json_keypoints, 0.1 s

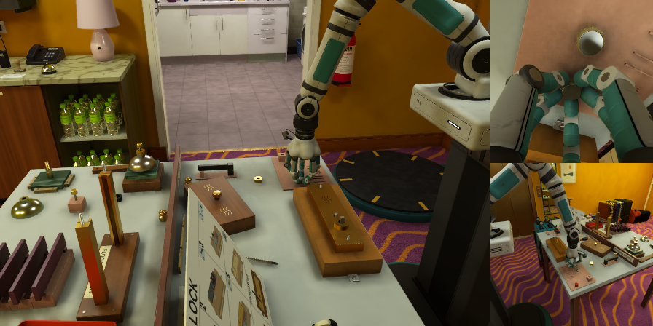R 507 -74 16, 0 0 -100, -87 49 0, 21, tips 0 -18 147, 17 -6 147, 11 15 147, -11 15 147, -18 -6 146. Base. Camera 808 1014 662, -9 -88 -47, -99 11 -1
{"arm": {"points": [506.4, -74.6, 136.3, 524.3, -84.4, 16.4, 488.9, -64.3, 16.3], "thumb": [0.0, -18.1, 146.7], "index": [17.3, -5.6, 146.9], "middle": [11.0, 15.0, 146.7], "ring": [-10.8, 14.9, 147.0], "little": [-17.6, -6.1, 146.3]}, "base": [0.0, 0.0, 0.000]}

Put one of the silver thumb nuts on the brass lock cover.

{"arm": {"points": [506.3, -74.6, 136.1, 516.6, -80.1, 16.1, 496.4, -68.6, 16.1], "thumb": [0.0, -1.1, 137.7], "index": [-4.7, 1.4, 132.9], "middle": [-3.0, -4.0, 132.7], "ring": [4.2, -5.1, 132.0], "little": [3.4, 1.9, 133.3]}, "base": [-0.1, -0.2, 0.000]}
